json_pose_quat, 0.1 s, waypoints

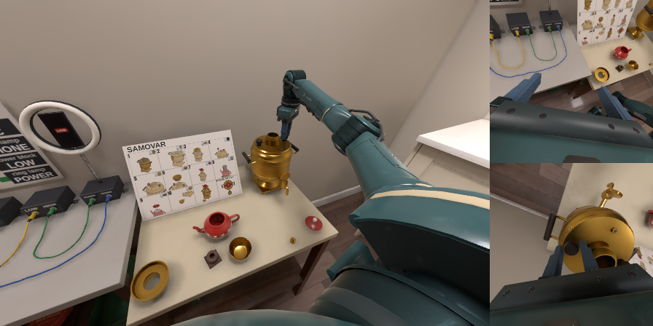R 536 -533 265, 1 0 -100, -40 92 0, 32. L 389 353 316, 53 -48 -70, -67 -74 0, 110. Base. Camera 103 -48 570, 68 -44 -58, -55 -84 0
{"right": {"position": [0.536, -0.533, 0.265], "rotation": [0.004, -0.204, 0.979, 0.002], "gripper": 0.032}, "left": {"position": [0.389, 0.353, 0.316], "rotation": [0.139, 0.859, -0.331, 0.365], "gripper": 0.110}, "base": [0.000, 0.000, 0.000]}

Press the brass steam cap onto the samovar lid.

{"right": {"position": [0.535, -0.532, 0.282], "rotation": [0.005, -0.206, 0.979, 0.001], "gripper": 0.036}, "base": [0.000, 0.000, 0.001]}
